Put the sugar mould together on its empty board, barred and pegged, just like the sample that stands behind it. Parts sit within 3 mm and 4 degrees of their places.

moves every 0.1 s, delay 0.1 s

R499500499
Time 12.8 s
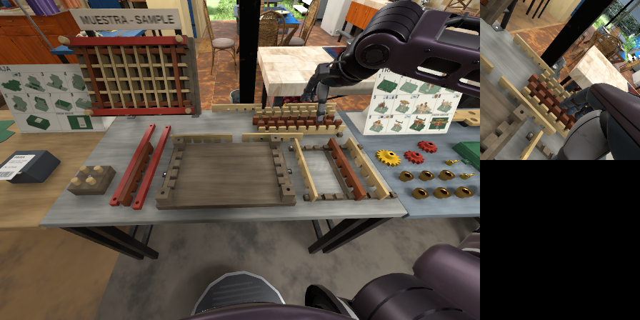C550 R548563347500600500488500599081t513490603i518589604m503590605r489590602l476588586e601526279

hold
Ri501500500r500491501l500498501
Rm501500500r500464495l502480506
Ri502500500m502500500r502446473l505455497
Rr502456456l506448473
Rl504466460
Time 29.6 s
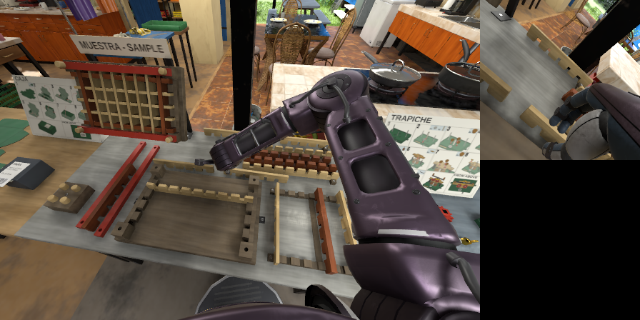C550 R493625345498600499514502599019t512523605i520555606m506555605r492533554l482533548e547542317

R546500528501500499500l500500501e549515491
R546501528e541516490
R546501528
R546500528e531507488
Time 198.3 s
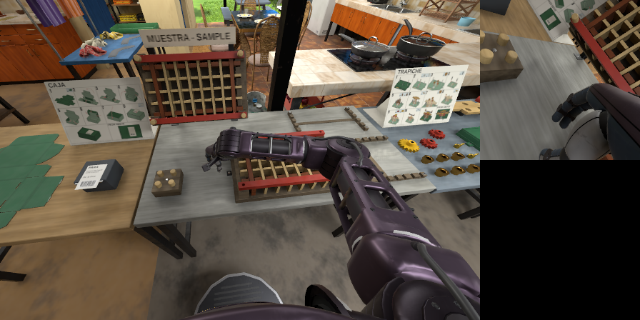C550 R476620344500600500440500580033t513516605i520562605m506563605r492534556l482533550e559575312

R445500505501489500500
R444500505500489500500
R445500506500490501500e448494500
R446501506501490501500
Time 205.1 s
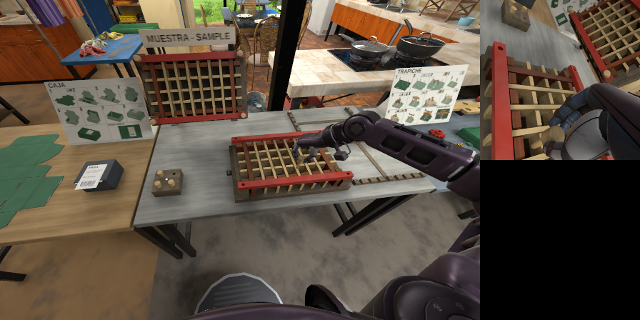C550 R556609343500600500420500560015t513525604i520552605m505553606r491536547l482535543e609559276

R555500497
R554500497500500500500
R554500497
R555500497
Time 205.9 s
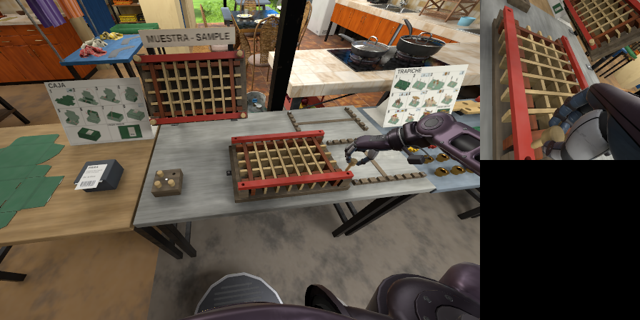C550 R600611341499600500420499560015t513525604i520552605m505553606r491536547l482535543e613557264

hold
R499500499
hold
hold
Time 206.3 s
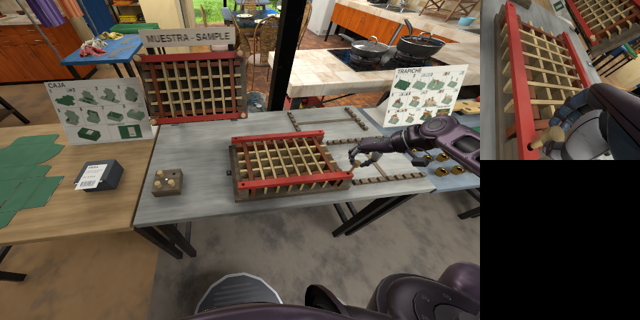C550 R601612341500600500420500560015t513525604i520552605m505553606r491536547l482535543e613557264

hold
hold
R498500500i499496499m500493497
hold
R498500500
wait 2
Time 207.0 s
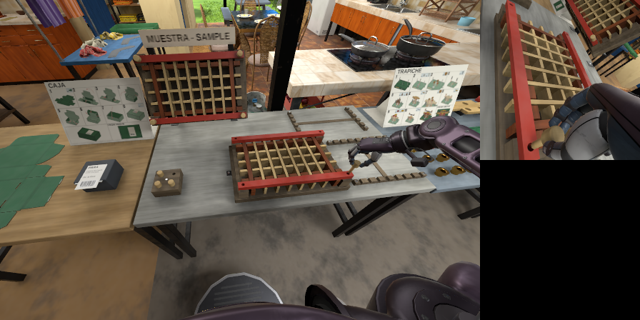C550 R601612341500600500420500560015t513525604i520552605m505553605r491536547l482535543e613557264

R499499500501501500500
R499499500502501500500
R499501499
R499503499
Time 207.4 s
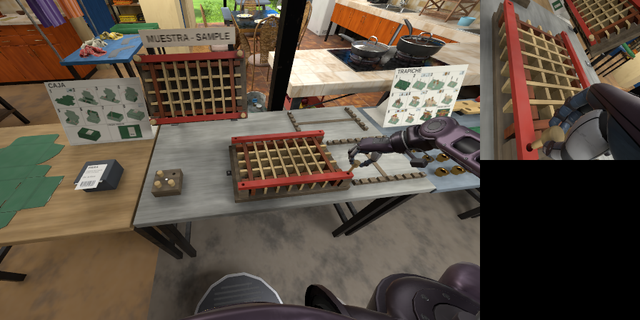C550 R601612341500600502420499560015t513525604i520552605m505553605r491536547l482535543e613557264

R499505500
R499506500
R499507500
R499507500
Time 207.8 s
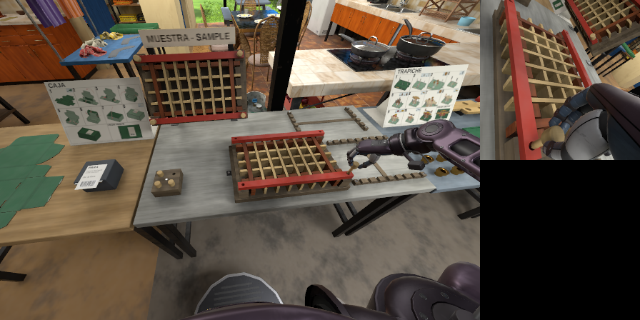C550 R601614341500600502420499560015t513525604i520552605m505553605r491536547l482535543e613558264

R498505499
hold
hold
hold
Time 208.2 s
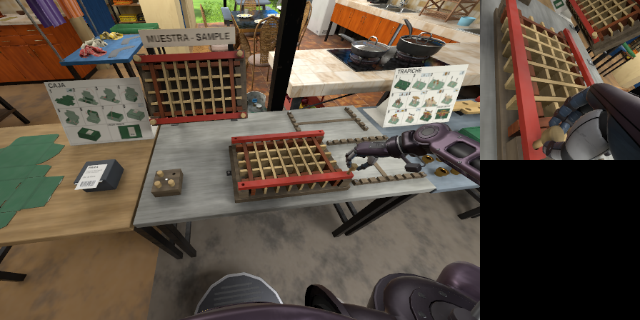C550 R601616341500600502420499560015t513525604i520552605m505553605r491536547l482535543e613558264

R500502501
R500505502500500501500
R499510501
R499513500
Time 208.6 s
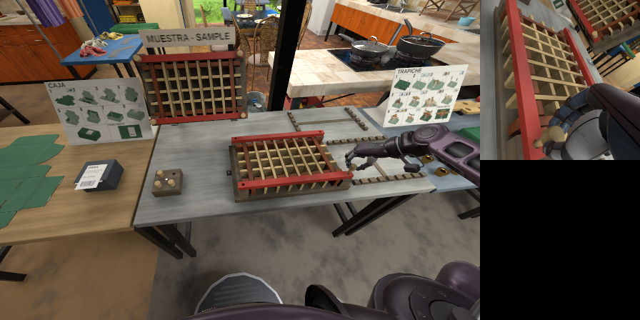C550 R601618341499600502420498560015t513525604i520552605m505553605r491536547l482535543e613559265

R499515499
R499513500
R499508500
hold
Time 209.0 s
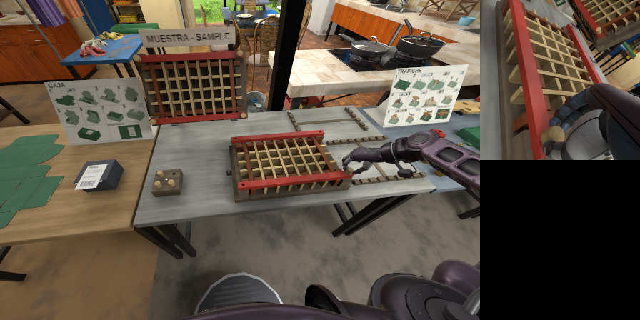C550 R601624341499600502420498560015t513525604i520552605m505553605r491536547l482535543e612561266

hold
R499499499
hold
Rt500505499i500498500m500496499
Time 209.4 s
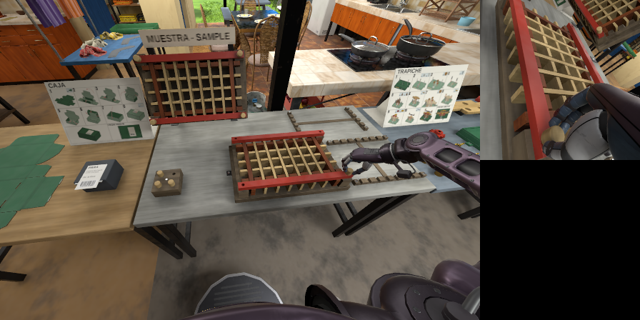C550 R601624341499600502420498560015t513525604i520552605m505553605r491536547l482535543e612561266

R499500500t499500500i500499500m500499500
R499501500t500498500i500502500m500502500
Rt500496500i500504500m500504500
Rt500493500i500508500m500508500r500500501l500500501
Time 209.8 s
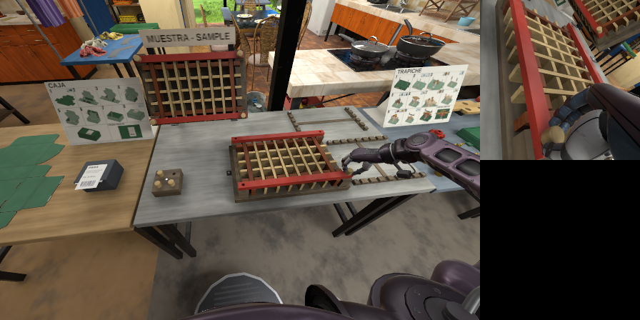C550 R601624342499600502420498560018t513523605i520553605m505554606r491536547l482535543e612561266

Ri500507500m500507500r501497503l501498504
R498493499t500496500r500499504l500499503
R498484499t500499500r500499503l501498505
R499476499r500500505
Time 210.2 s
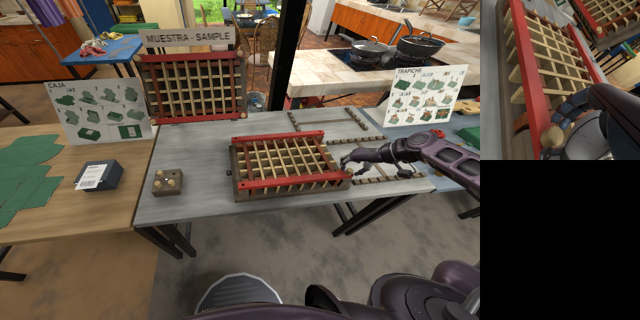C550 R601623341499600502420498560031t513517605i520561605m505561606r492534550l482534546e612561266

R500474500l501499503
R499480500r500500504
R499490500l500500501
R499497499r500500501
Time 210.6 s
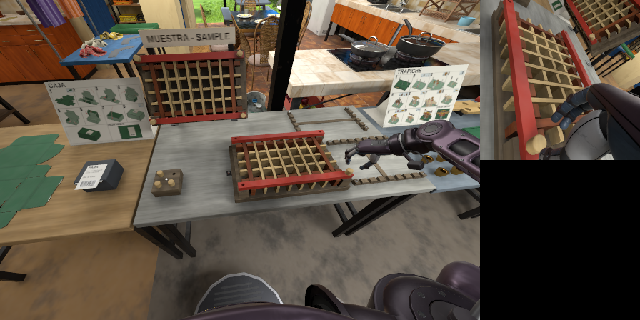C550 R601614341499600502420498560031t513517605i520561605m505562606r492534555l482532549e613558264

Rl500500501
hold
B501500500
B510500500
B524501500
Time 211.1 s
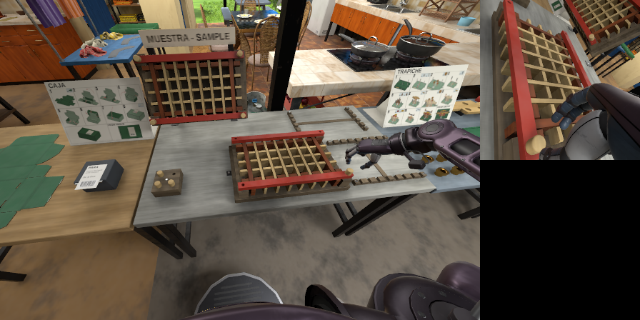C550 R601614341499600502420498560031t513517605i520561605m505562606r492534555l482532550e613558264

B537502500
B543503500
B538502500
B524501500
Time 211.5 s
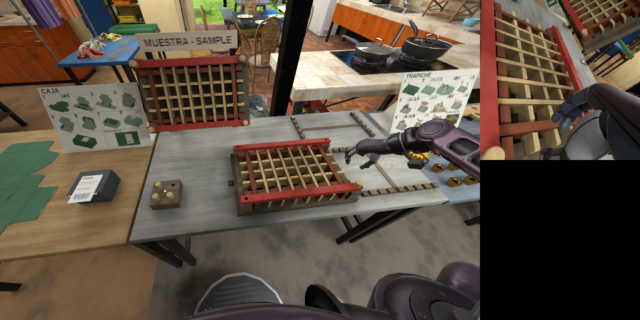C550 R601614341499600502420498560031t513517605i520561605m505562606r492534555l482532550e614558261

hold
hold
hold
hold
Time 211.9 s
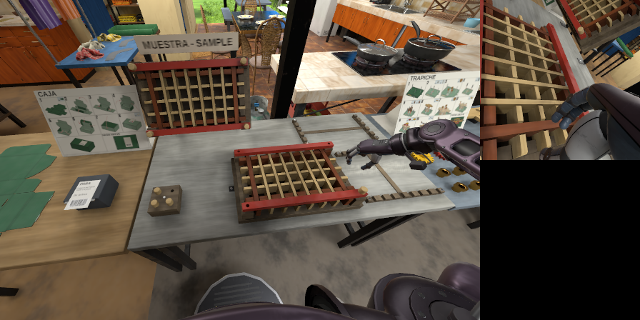C550 R601613341499600502420498560031t513517605i520561605m505562606r492534555l482532550e613558264

hold
hold
hold
hold
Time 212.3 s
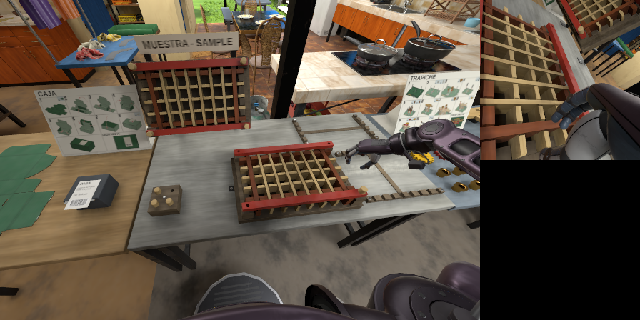C550 R601614341499600502420498560031t513517605i520561605m505562606r492534555l482532550e613558264

R485499498
R469500498
R454500497
R446500497
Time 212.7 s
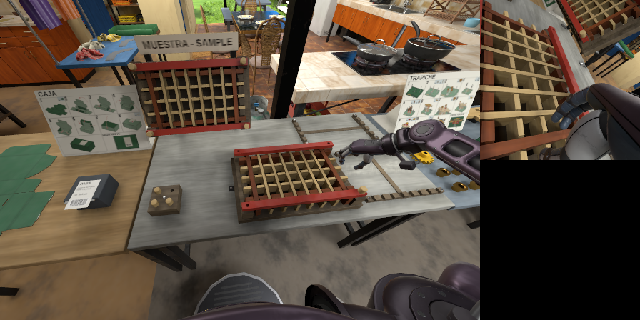C550 R593614341499600502420498561031t513517605i520561605m505562606r492534555l482532550e613558263

R442500497
R441500497
R441500496
R441500496
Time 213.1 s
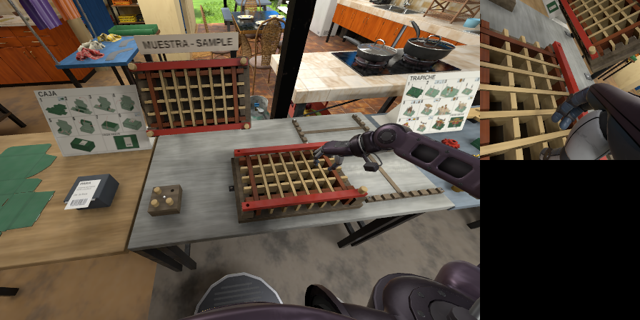C550 R566614339499600502420498560031t513517605i520561605m505562606r492534555l482532550e612559267

R442500495
R441499495499500500500
R442499495e486508527
R442500494
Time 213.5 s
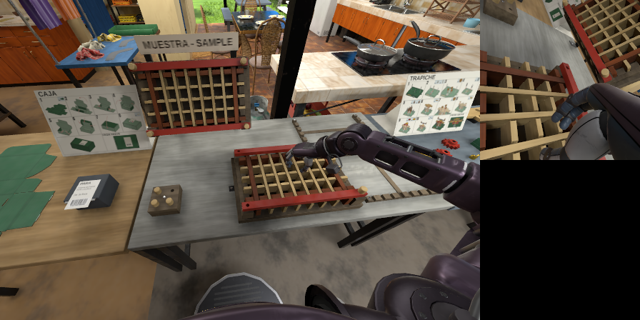C550 R546614338500600501420499560031t513517605i520561605m505562606r492534555l482532550e609563274

R442500493
R442500492
R443500492
R442500491
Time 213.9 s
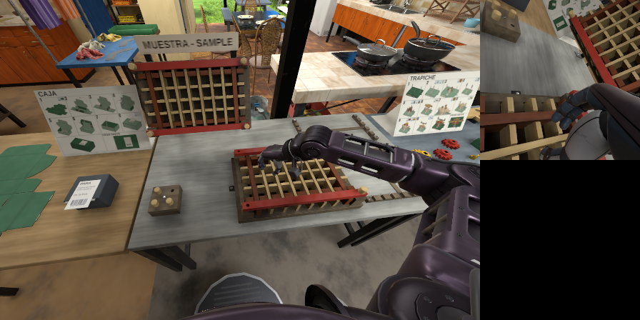C550 R519614335500600501420499560031t513517605i520561605m505562606r492534555l482532550e597569290

R442500490e462512533
R443500489
R443500489
R443500488
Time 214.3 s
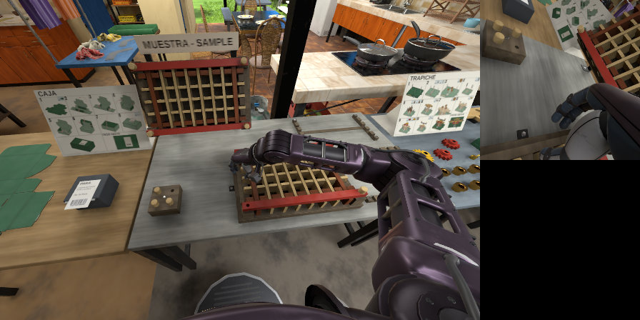C550 R499614331500600501420499560031t513517605i520561605m505562606r492534555l482532550e585573300

R442500487
R442500486e447507520
R443500486500500500500e446496519
R444500486e446484518
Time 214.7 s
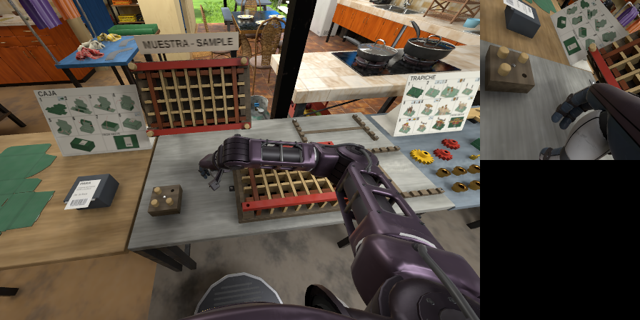C550 R475615326500600501420499561031t513517605i520561605m505562606r492534555l482532550e564578310

R444500486e445485513
R444500485500499500500e444491507
R446502485e446489503
R450506487500500500500e450493498
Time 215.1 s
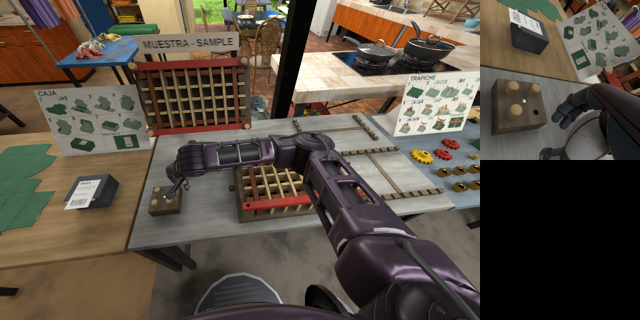C550 R452615320500600500420500560031t513517605i520561605m505562606r492534555l482532550e541572315

R463517490e464505494
R480528494
R493532498
R499529499e499524492
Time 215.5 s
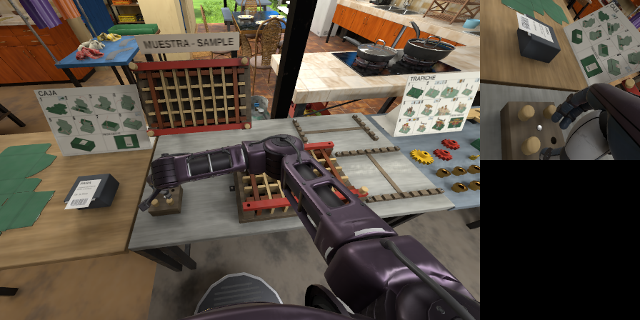C550 R439625317501600500420500560031t513517605i520561605m505562606r492534555l482532550e525576313

R500518499
R500507499
hold
hold
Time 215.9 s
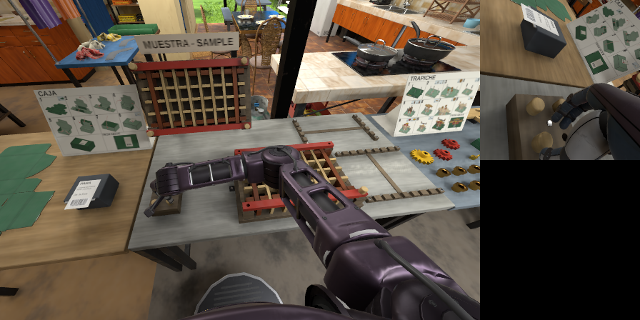C550 R439630317500600500420500560031t513517605i520561605m505562606r492534555l482532550e525580311

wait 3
R500499499
hold
hold
R500500499
hold
hold
R500508499
R501516500
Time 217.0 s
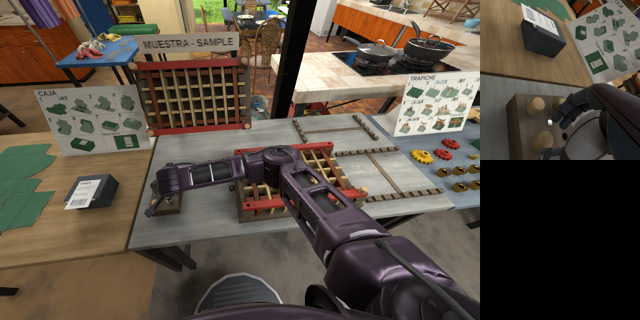C550 R439630317500600500420500560031t513517605i520561605m505562606r492534555l482532550e525580311

R500517500
R500512500
R500506499
hold
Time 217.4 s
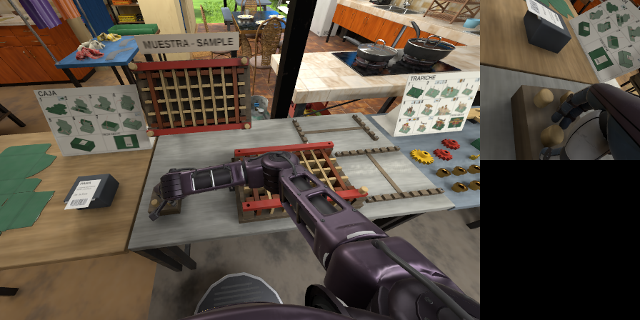C550 R439636317500600500420500560031t513517605i520561605m505562606r492534555l482532550e525584310

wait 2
Rt500506500i500495500m500494500
hold
Ri500495500m500494500
Rt500505500i500495500m500494500
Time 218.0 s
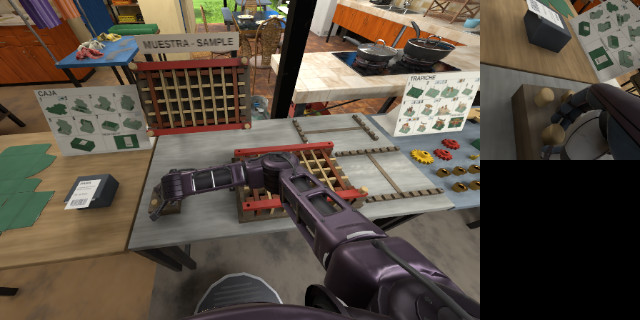C550 R439636317500600500420500560024t513521605i520558605m505558606r492534555l482532550e525584310

Rt500504500i500495500m500494500
Rt500505500i500495500m500494500
Rt500503499i500499500m500498499
Rt500508498i499498499m500497498r500500499l500501499
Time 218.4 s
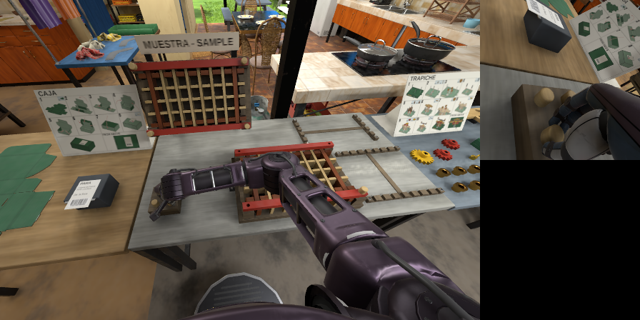C550 R439636317500600500420500560016t513524605i520553606m505552606r492534555l482532550e525584310

Rt501511496i499496498m500496497r500500497l501500498
Rt501510497
R499494499t501510497i499494499m500494498l501500498
R499483499r500500498l500500498
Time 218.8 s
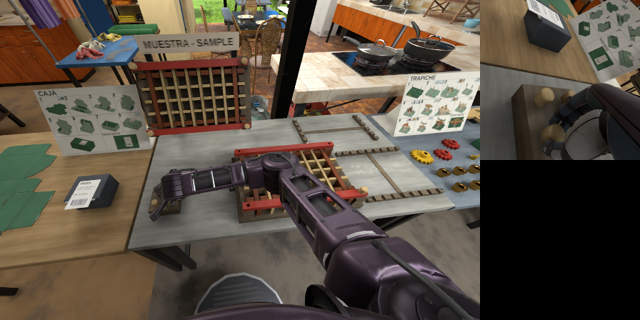C550 R439636317500600500420500560015t513526604i520554605m505553605r492534553l483533548e525584310

R500472499r500500498
R500465500r500500498l500500498
R500459499e501474509
R499450499r500500498l500501498e499466510
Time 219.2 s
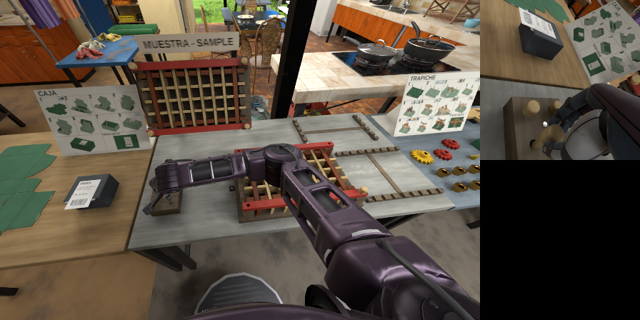C550 R439624317500600500420500560015t513525604i520553606m505552606r492534551l482533546e526579312

R507450502500501500500e505457511
R520457507500503500500e520450512
R536470513500504500500r500501498l500501499e532462509
R546485518499505500500e544482505
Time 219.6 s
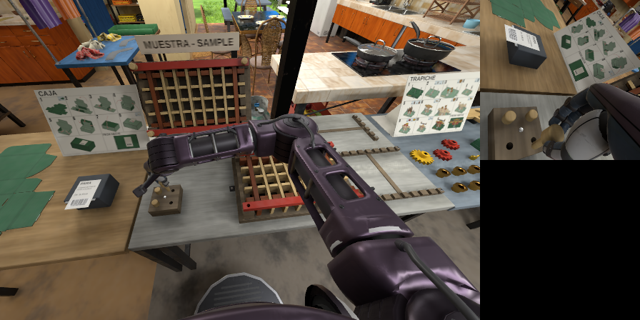C550 R445605320500600501422499562015t513525604i520553606m505552606r492534549l482534544e529562317

R551496520499506500500e548495501
R552500520500507499500e549497498
R553500520500507499500
R553500520500507499500r499501499l500501499
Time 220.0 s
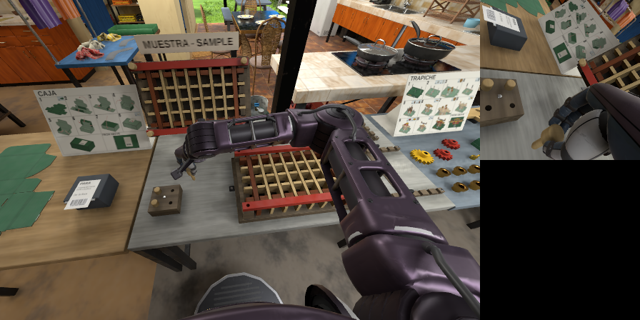C550 R469603329500600500428500570015t513525604i520553606m505552606r492535548l482534544e554557317

R552500520500507500500
R551500520500507500500
R551500520500507499500
R551500520500506499500
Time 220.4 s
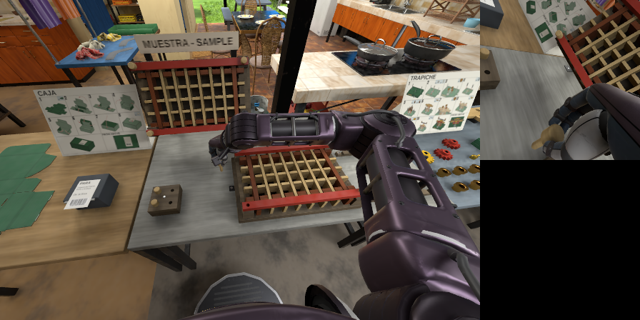C550 R488603337499600500435499576015t513525604i520553606m505552606r491536547l482535543e569557312

R551500520500506499500
R552499520500507500500
R552499520500507500500
R552499520500507499500
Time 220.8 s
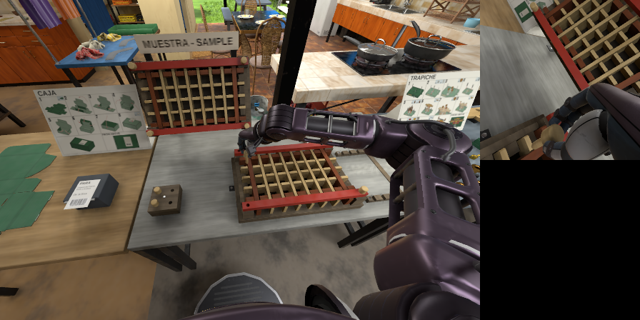C550 R512603346499600500443500582015t513525604i520553606m505552606r491536547l482535543e588557301

R552499520500507499500
R551499520500507500500e523496478
R550500520500507500500e519496480
R552500520500507499500e516498482
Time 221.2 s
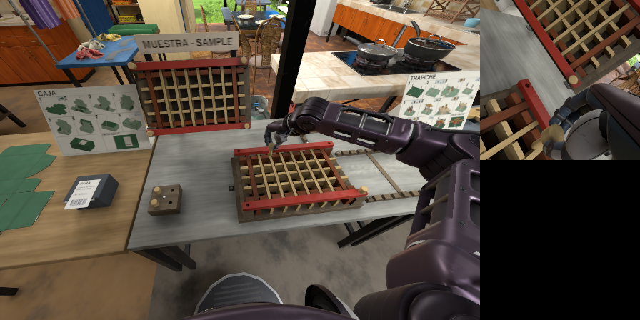C550 R531603354500600500451500587015t513525604i520553606m505552606r491536547l482535543e596556294

R552500520500507499500e513498485
R551500520501506500500e510499488
R551499520501506500500
R551498520501507499500
